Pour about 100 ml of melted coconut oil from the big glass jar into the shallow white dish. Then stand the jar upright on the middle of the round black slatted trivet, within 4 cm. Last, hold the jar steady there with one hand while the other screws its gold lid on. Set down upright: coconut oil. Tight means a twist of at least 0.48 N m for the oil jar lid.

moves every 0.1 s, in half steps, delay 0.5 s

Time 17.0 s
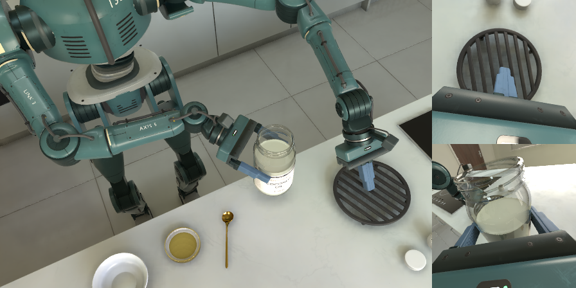C554 R518696379586527457455500411093e398678383 L573722375524583450410500457000e532655468

R466490480507502493500 L500508500
R452488475509504491500 L500510500
R438486463513506489500e437510469 L498512500
R426484456517506488500e423508466 L498514502
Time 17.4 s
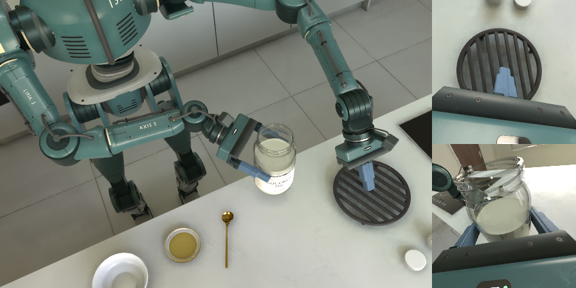C554 R518696379586527457455500411093e397678383 L573722375524583450410500457000e532655468

R419484451517506488500e415510469 L492516501
R417484453518506486500e412510474 L484516502
R415486451520506486500 L472516503
R415488451520506486500 L461516506
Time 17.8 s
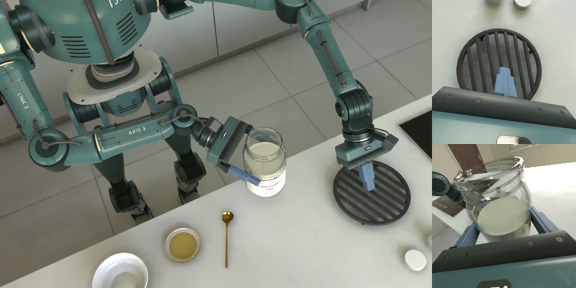C554 R509694375586525456453508412093e387680378 L573722375524583449410500457000e532655468

R415494451520508486500 L455516505
R415500451520508486500e407508500 L453516507
R417506451520506486500e409504504 L453516507
R415510451518506486500e408506512 L451516509
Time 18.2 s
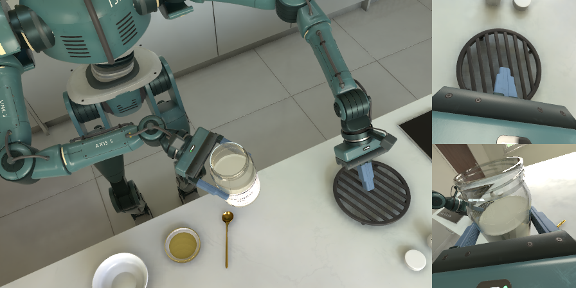C554 R491691365587524456451524416093e367682372 L572721375525582449410500457000e532654470

R417512453517506488500 L451516509
R422510455517506488500 L449516507
R434508463515506490500 L449514507502500502500
R445506470513506491500 L449514507
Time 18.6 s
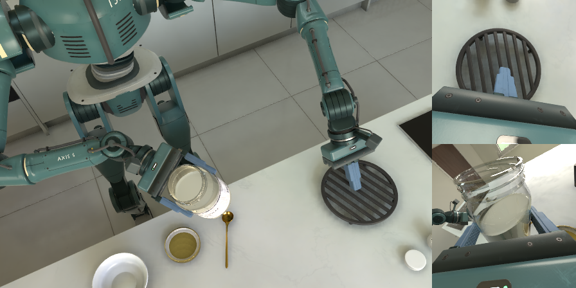C554 R472691354586522455450541424093e347684372 L563721375525582449410500457000e533652473

R464502480509504493500 L451514509e500496498
R479500488505502494500 L449514507
L449514507
R498498498 L449514507
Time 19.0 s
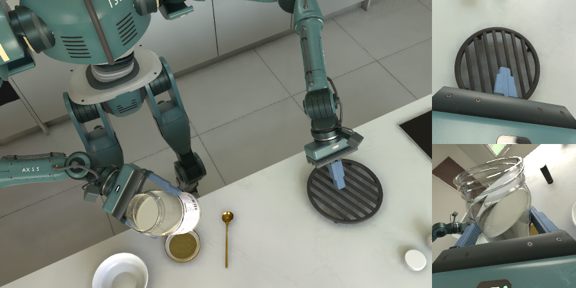C554 R454694344586521454451555433093e330684376 L554722376525582449410500457000e534652475

L451514509
R500496500 L449514509
L449514507
L451514507
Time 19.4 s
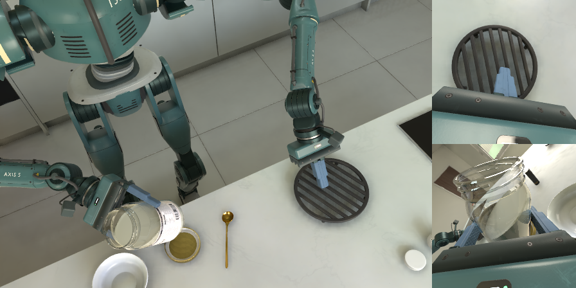C554 R447696340586520453452561437093e325684379 L544722377525582448410500457000e534651476

L459514508
L465514506
L473512505
L479508504
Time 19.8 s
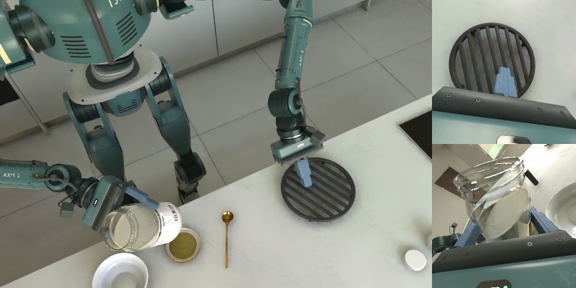C554 R447696340586520453452561437093e325684379 L534722378525582448410500457000e534651476

L488496503e500488496
L494478501
L496450502498500500500
L497430506496502498500
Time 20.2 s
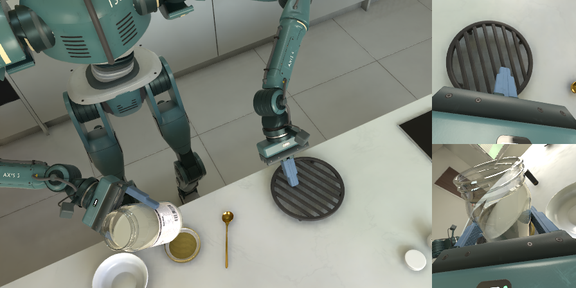C554 R447696340586520453452561437093e325684379 L527722379525582449410500457000e534652475

L497416508492502497500
L493406511488504495500
L492398515485504492500e503472545
L490394517483504492500
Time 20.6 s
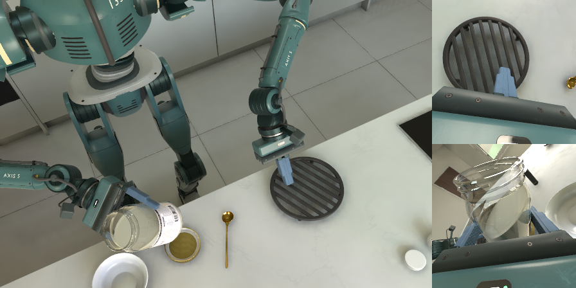C554 R447696340586520453452561437093e325684378 L525719379524583449410500457000e534649476

L490396519481506494500
L490396521481506492500
L490398519483506492500
L490400519483506492500
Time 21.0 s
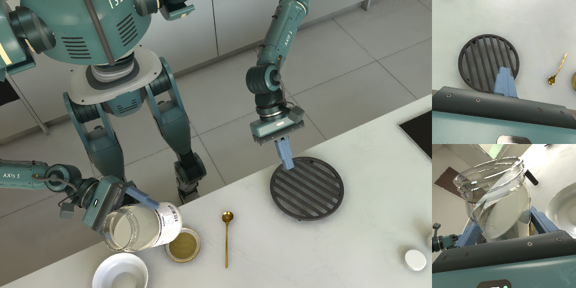C554 R447696340586520453452561437093e325684378 L524699382526578443409500459000e535643484

L492416517485504494500e495486528
L493434513488502495500
L495452508490502497500
L495470506494502497500
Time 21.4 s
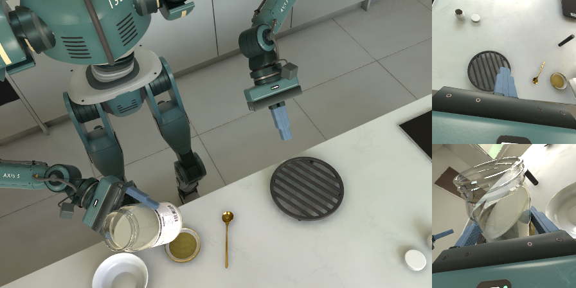C554 R447696340586520453452561437093e325684378 L522676386527568431407500463000e535641494

L500486504
L500496502
hold
hold
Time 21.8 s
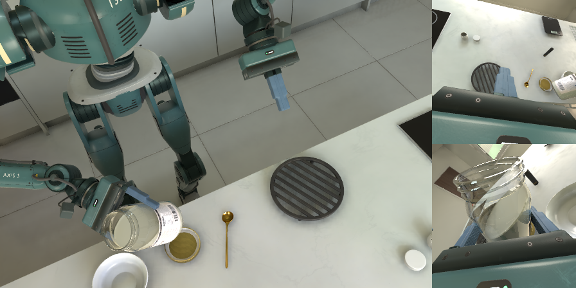C554 R447696340586520453452561437093e325684378 L520659389528559424406500466000e534639499

hold
hold
R500492502
hold
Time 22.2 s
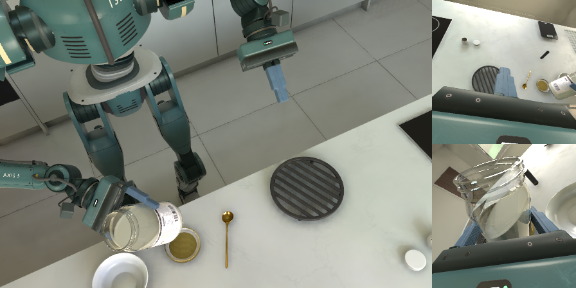C554 R447696340586520453452561437093e325684378 L520656390528557423406501466000e534638500

hold
hold
R498496502502500496500
R498498502507500495500
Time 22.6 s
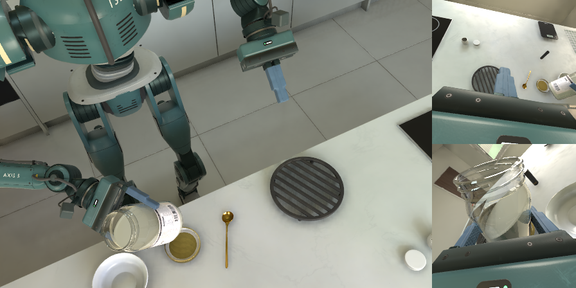C554 R447696340586520453452561437093e325684378 L520656390528557423406501466000e534638500

R498500500511500491500
R498502500513500489500
R498506500515500488500
R500506500516498486500
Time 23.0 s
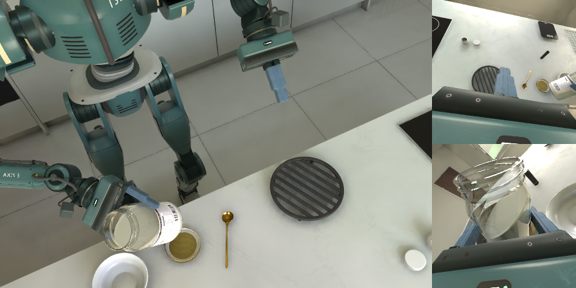C554 R447695340586520453452561437093e325684379 L520656390528557423406501466000e534638500

R500508502516498486500
R498506502515500488500
R500506502513500489500
R500504502511500489500
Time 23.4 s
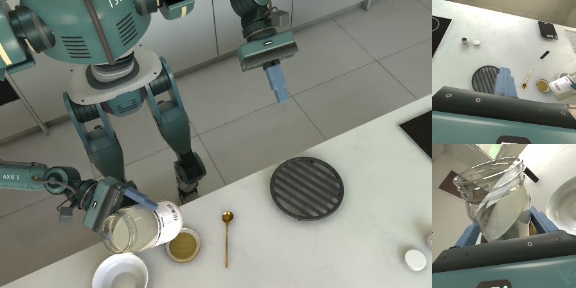C554 R446697340587519455456569443093e324686380 L520656390528557423406501466000e534638500

R500502502509500491500
R500500502509500493500
R502500504509500493500
R502500504509500493500
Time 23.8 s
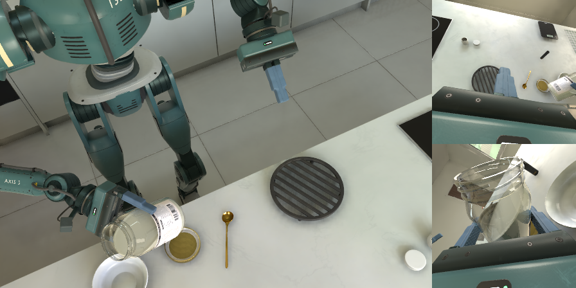C554 R446699340589516458463579451093e324690382 L520656390528557423406501466000e534638500

R500498502507500491500
R500498502507500491500
R500500502509500493500
R500498500507500493500
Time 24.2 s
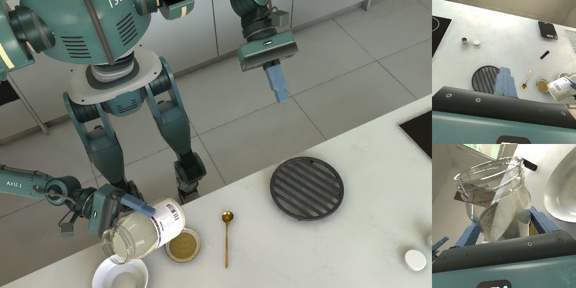C554 R446701340590514459467584457093e324692384 L520656390528557423406501466000e534638500

R500500502507500495500
R500500502507500495500
R500498502507500493500
R500500502507500493500
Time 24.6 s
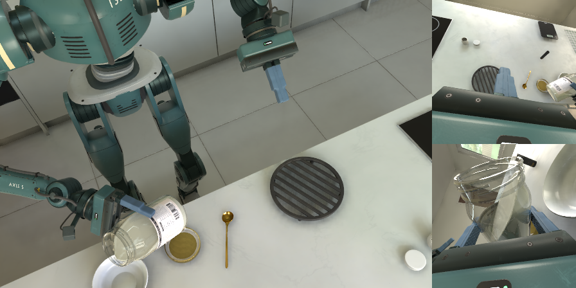C554 R447702340591512459471588462093e325694386 L520656390528557423406501466000e534638500

R500498502507500493500
R500498502505500494500
R500498502502500496500
R500496502502500496500
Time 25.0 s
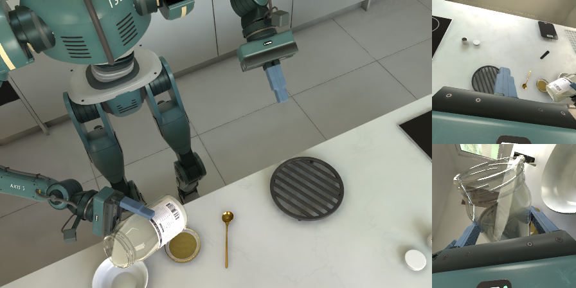C554 R447703340591511460474591467093e325696387 L520656390528557423406501466000e534638500

hold
R500496500
hold
hold
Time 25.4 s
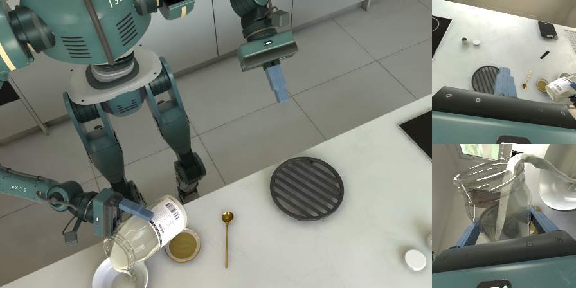C554 R447704340591510460477593470093e325697388 L520656390528557423406501466000e534638500

hold
hold
hold
hold
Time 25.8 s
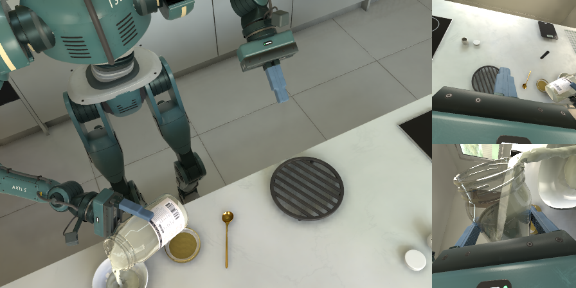C554 R447704340591509460478593471093e325697388 L520656390528557423406501466000e534638500

hold
hold
hold
hold
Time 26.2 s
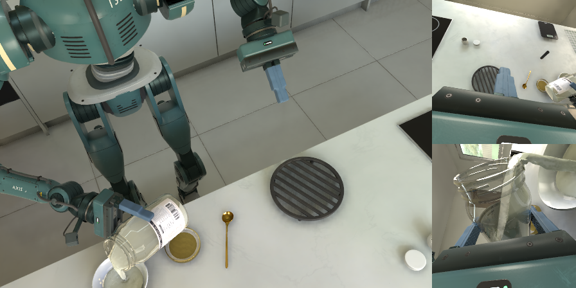C554 R447704340591509460478593471093e325697388 L520656390528557423406501466000e534638500

hold
hold
hold
hold
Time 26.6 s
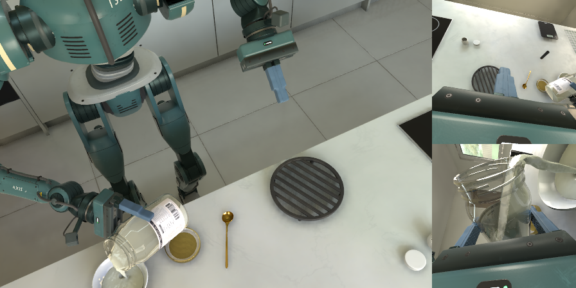C554 R447704340591509460478593471093e325697388 L520656390528557423406501466000e534638500

R500496502
hold
R502496502502500496500
hold
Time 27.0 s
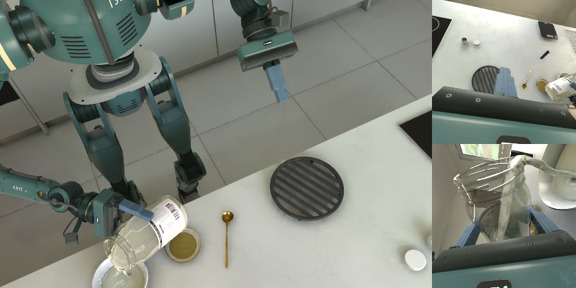C554 R447704340591509460478593471093e325697388 L520656390528557423406501466000e534638500

hold
hold
hold
hold
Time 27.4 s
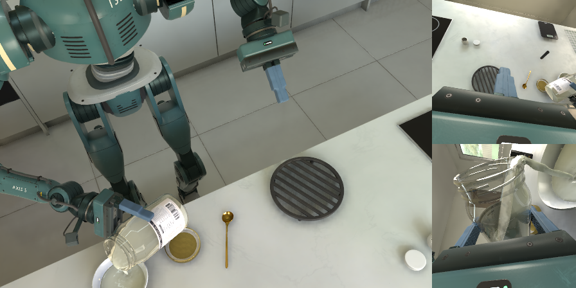C554 R447704340591509460478593471093e326698388 L520656390528557423406501466000e534638500

hold
hold
hold
hold
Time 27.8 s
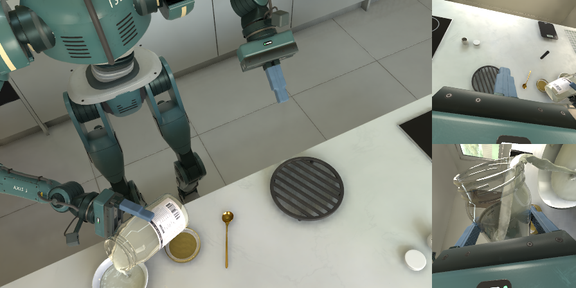C554 R447704340591509460479594472093e326698388 L520656390528557423406501466000e534638500

hold
hold
hold
hold
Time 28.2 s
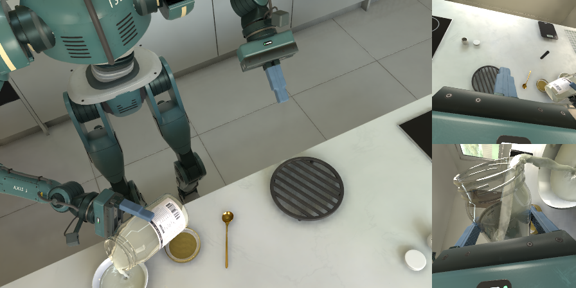C554 R447704340591509460479594472093e326698388 L520656390528557423406501466000e534638500

hold
R498492500496500502500
R498488500491500505500
R498484500485500508500
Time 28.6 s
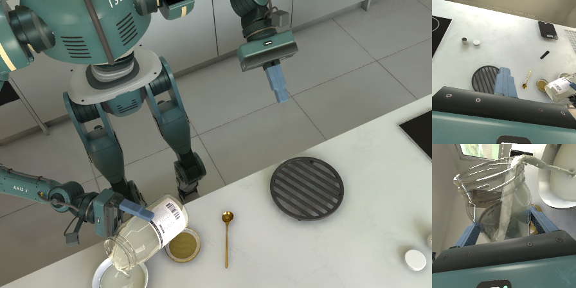C554 R447704340591509460479594472093e326698388 L520656390528557423406501466000e534638500

R498482500481500512500e496474481
R498478500478500514500
R498476500478500516500
R500476500478500516500
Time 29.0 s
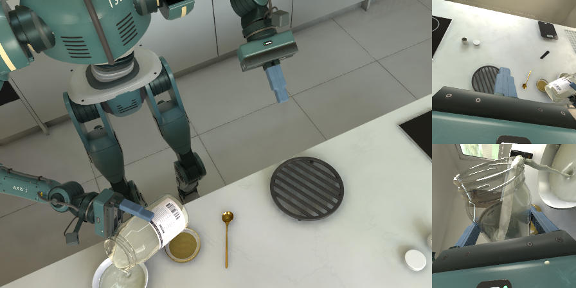C554 R447703340591510460477593470093e325696387 L520656390528557423406501466000e534638500

R500474500476500516500
R500474500474500515500
R498474500476500516500
R498478500483500512500
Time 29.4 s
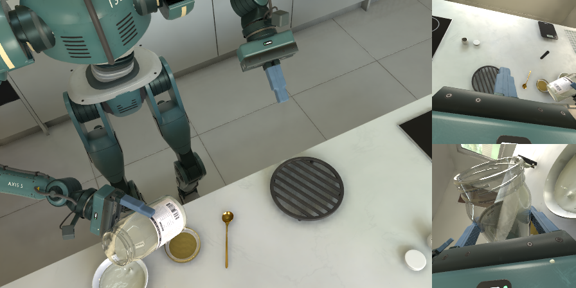C554 R446700340590514458467584457093e324690383 L520656390528557423406501466000e534638500

R500482500487500509500
hold
hold
hold
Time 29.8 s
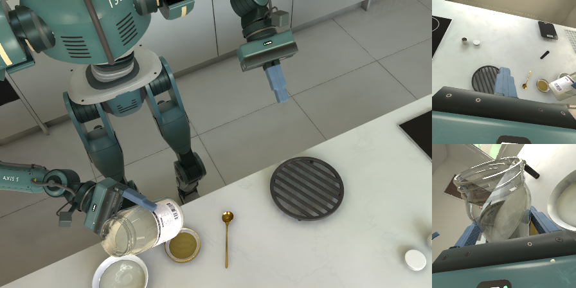C554 R446696340587518455456568442093e324683378 L520656390528557423406501466000e534638500

hold
hold
R508496505498500500500
R519496510496498500500
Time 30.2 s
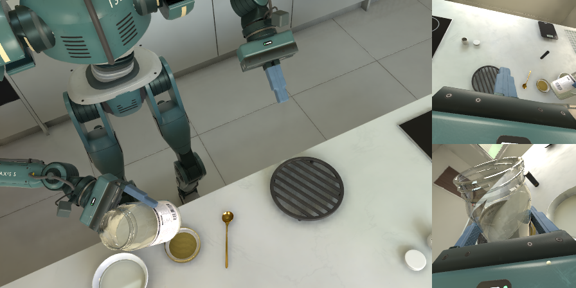C554 R446693340586521454451561437093e324681377 L520656390528557423406501466000e534638500

R536494518492494501500
R550496525490492503500
R567496533487492505500e560504482
R580496539483490504500
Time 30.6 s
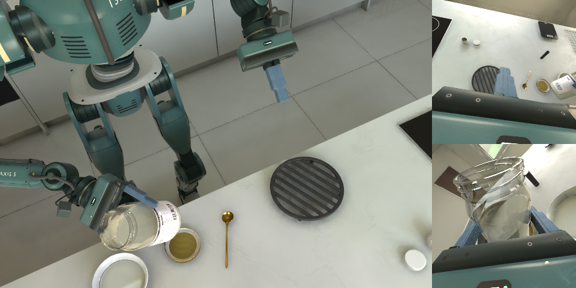C554 R446693340586521454451561437093e325681377 L520656390528557423406501466000e534638500

R590496544481486506500
R590498544483486508500
R590494544483488506500
R592496546481486506500e587488493
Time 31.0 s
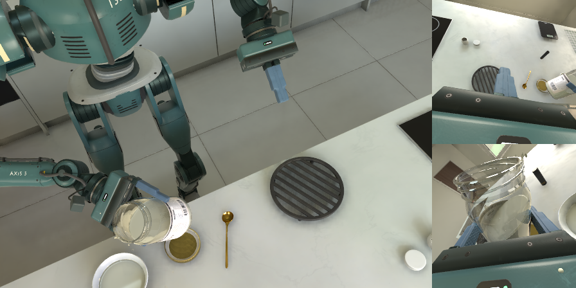C554 R456694344587520456453555431093e334683374 L520656390528557423406501466000e534638500

R590498546481486506500
R588496542483488506500
R590498544483486508500
R592496544481486508500
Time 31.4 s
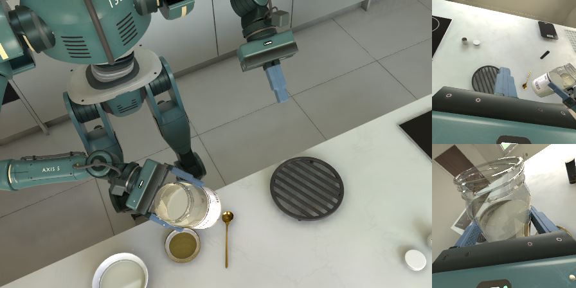C554 R476694353590520461456542420093e353684372 L520656390528557423406501466000e534638500

R590498544481488506500e590470520
R588498544483488506500e590466526
R586498541483488508500e587466534
R582500541483488508500
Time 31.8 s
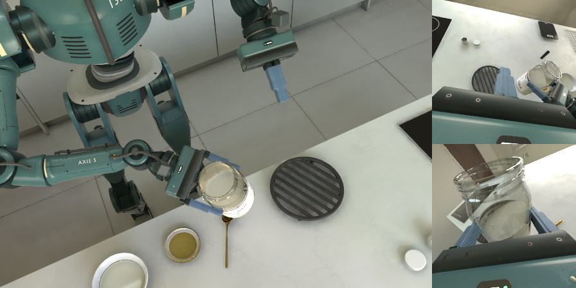C554 R496694362592521468463528411093e373680372 L520656390528557423406501466000e534638500

R569504534485490506500
R554510526489492505500
R535512516492494503500
R519510510
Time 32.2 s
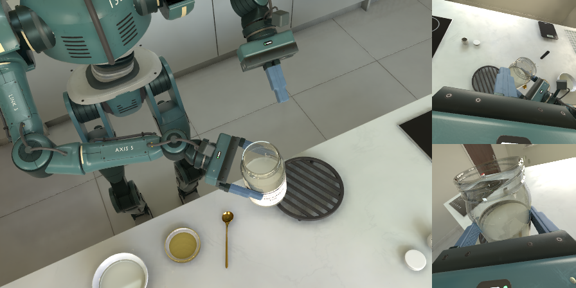C554 R517695371594522474471513405093e393673378 L520656390528557423406501466000e534638500

R506510503498500500500
R502506500
hold
hold
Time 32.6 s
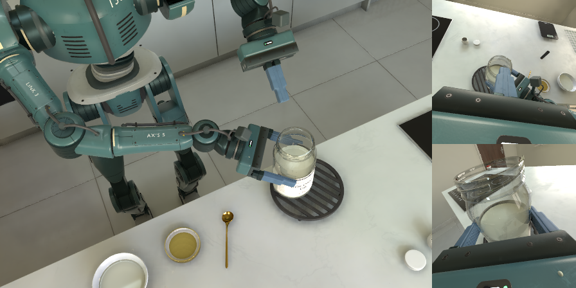C554 R532697378595525479478502403093e406670387 L520656390528557423406500466000e534638500

hold
R498498500
R498500500
R498504502
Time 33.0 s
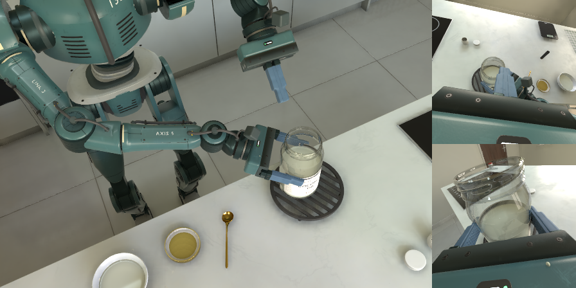C554 R533699379594525479478500402093e407672389 L520656390528557423406500466000e534638500

R498504502
R498504502
R498504500
R498508500
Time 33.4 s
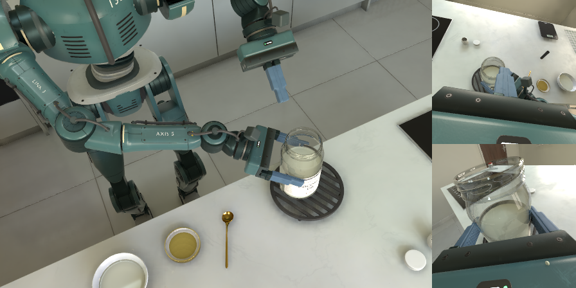C554 R533699379594525479478500402093e407672389 L520656390528557423406500466000e534638500

R498496500
hold
R500496500
hold
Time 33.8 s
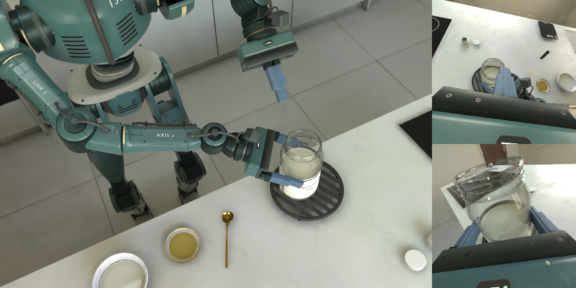C554 R533701379595525479478500402093e407673390 L520656390528557423406500466000e534638500

hold
hold
R500498500
R500500500498500500500
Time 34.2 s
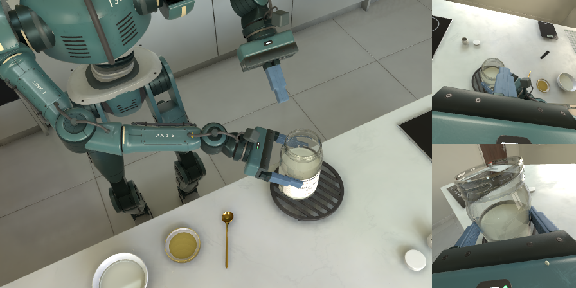C554 R533701379595525479478500402093e407673389 L520656390528557423406500466000e534638500

hold
hold
R500498500500500498500
hold
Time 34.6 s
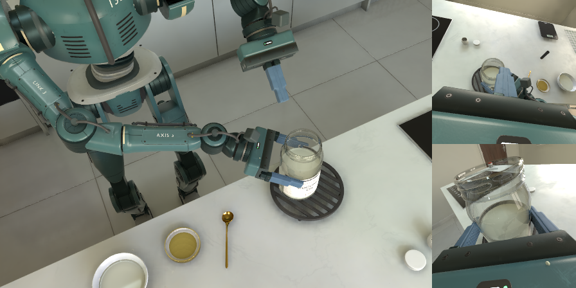C554 R533701379595525479478500402093e407673390 L520656390528557423406500466000e534638500

hold
hold
R500500500500500500517
hold
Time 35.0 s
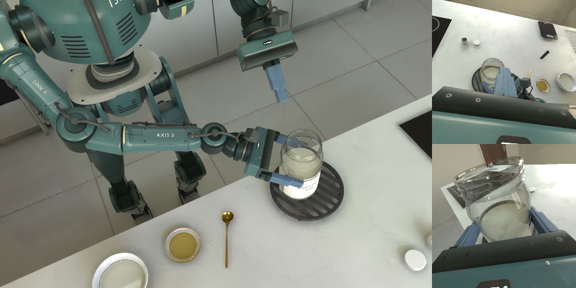C554 R533701379595525479478500402093e407674390 L520656390528557423406501466000e534638500

hold
hold
hold
hold
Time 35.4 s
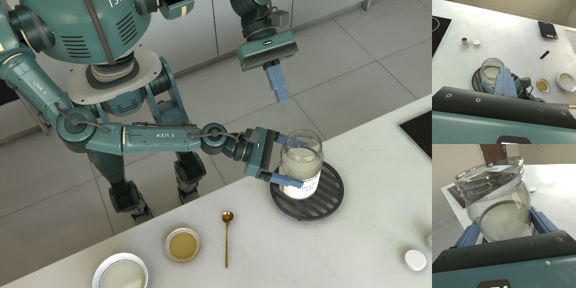C554 R533701379595525479478500402094e407673390 L520656390528557423406500466000e534638500

hold
hold
R496500502
R486502502498500502500
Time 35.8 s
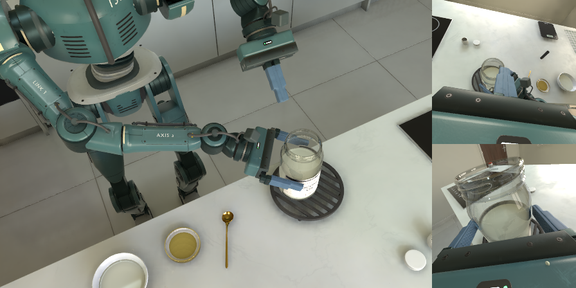C554 R533701379595525479478500402110e407674390 L520656390528557423406501466000e534638500

R471500505
R451496511
R432490513
R422482512502500502500
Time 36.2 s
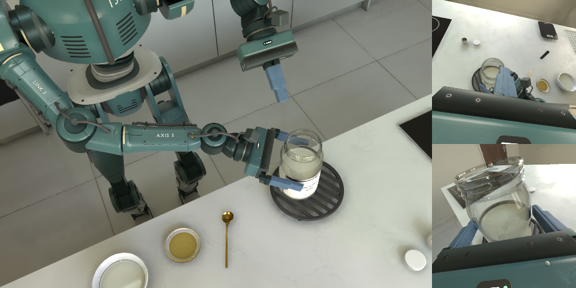C554 R533701379595525479478500402110e407674389 L520656390528557423406500466000e534638500

R419480503503500510500e436462445
R419484487506500523500e446420444
R425496470510502533500e457392453
R432508456512502541500e473372469
